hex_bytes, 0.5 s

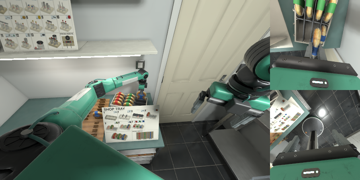R 271 284 170, 0 100 0, 90 0 -44, 110. L 62 619 624, 0 100 0, 19 0 98, 16. Base. Head 26 43. Camera 809, 0 68 73, 100 0 0

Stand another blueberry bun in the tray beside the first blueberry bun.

8008008008008008000007FE7E098D8317BE81CDDD800800800800800
